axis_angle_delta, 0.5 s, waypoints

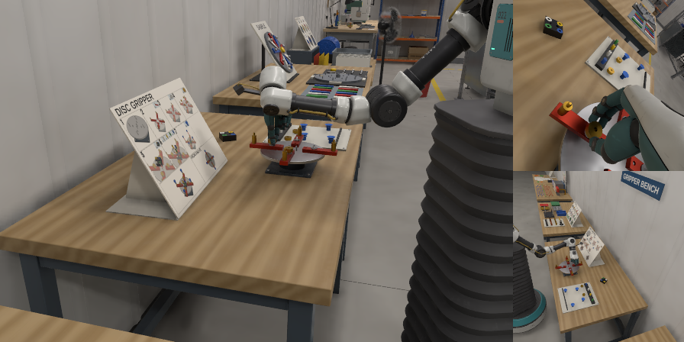R 508 -404 909, 0 -1 -100, -28 -96 1, 16, tips 10 31 123, 25 61 125, 7 62 125, -10 43 56, -22 42 51. Base. Camera 679 933 1327, -8 -93 -36, -100 9 1

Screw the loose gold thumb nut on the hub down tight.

position: 0.0 0.1 0.1; rotation: 0.03 0.00 -1.00 19.2; gripper: 0.0; thumb: 1.5 2.9 -1.1; index: -0.4 -1.7 -0.7; middle: -0.2 -1.5 -0.7; ring: 0.0 0.0 0.0; little: 0.0 0.0 0.0
base: 0.0 0.0 0.0
